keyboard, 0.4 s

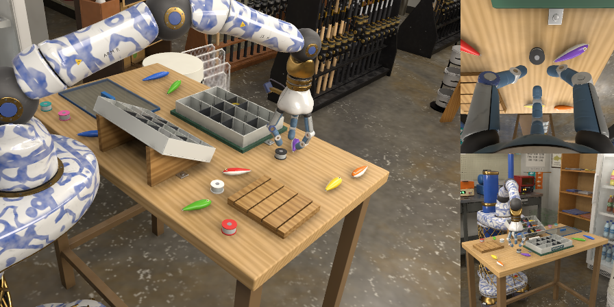R 191 584 1007, 0 100 1, 96 0 28, 39, tips 0 -28 146, 23 14 147, -24 14 147. Base. Camera 647, 3 53 85, 100 -6 0

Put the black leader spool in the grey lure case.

> a6 f1 w6 x1
